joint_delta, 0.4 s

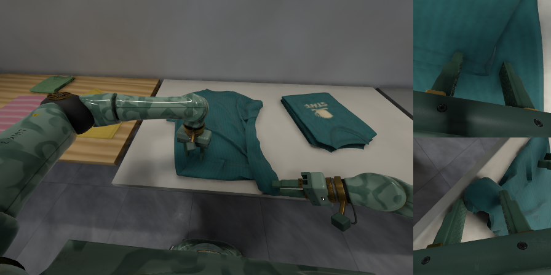R joints 71 87 -99 132 -76 28 -159, 332 -215 38, 19 74 -64, 17 62 77, 45. L joints 88 23 -96 95 120 -104 95, 445 77 19, -17 4 -99, 19 98 1, 49. Torso joints 279. Base. Camera 166 6 487, 62 5 -78, 8 -100 0

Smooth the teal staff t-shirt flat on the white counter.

R500499500499501500499490 L500500500501500500501486 B500500500
